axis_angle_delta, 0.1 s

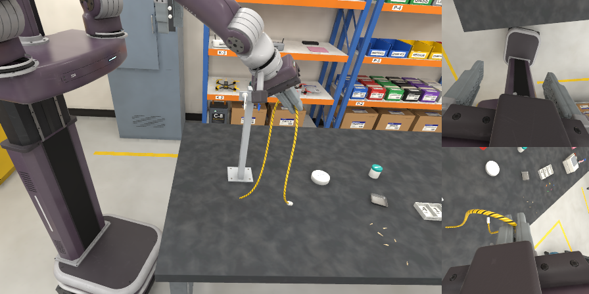R 708 -28 363, 58 34 -74, 80 -9 59, 7. L 329 122 481, 0 0 -100, 0 -100 0, 94. Base. Camera 669 -631 626, -18 80 -57, 96 26 5

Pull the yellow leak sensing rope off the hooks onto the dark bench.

right position: 4.1 -0.1 0.3; rotation: -0.72 -0.69 0.00 9.9; gripper: 0.0
left position: 0.0 0.0 0.0; rotation: -0.65 0.76 0.00 0.1
base: 0.0 0.0 0.0
